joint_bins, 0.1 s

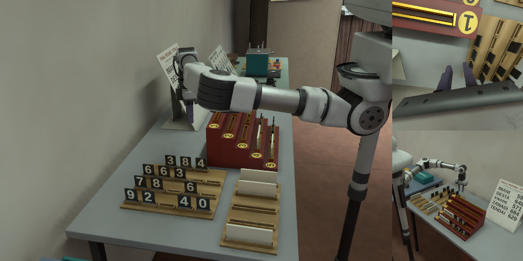R joints -7 101 91 89 79 89 89, 680 -341 187, 0 0 -100, -16 99 0, 26. Torso joints 639. Base. Camera 627 780 664, 3 -90 -43, -100 -1 -4

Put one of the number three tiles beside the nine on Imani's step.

125 125 130 123 132 127 152 60 128 128 128 128
